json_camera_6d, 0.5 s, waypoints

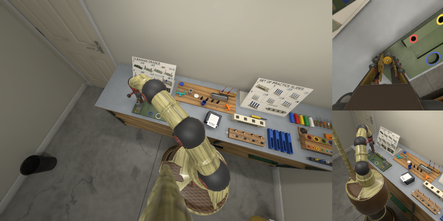R -247 -101 1089, -1 40 92, 65 70 -30, 25. Base. Camera 1015, 0 -39 -92
{"arm": {"position": [-0.247, -0.101, 1.089], "rotation": [0.761, -0.593, 0.262, 0.648, 0.700, -0.299], "gripper": 0.025}, "base": [0.000, 0.000, 0.000]}

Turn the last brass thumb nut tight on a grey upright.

{"arm": {"position": [-0.247, -0.101, 1.089], "rotation": [0.894, 0.411, -0.178, -0.448, 0.820, -0.356], "gripper": 0.017}, "base": [0.000, 0.000, 0.000]}
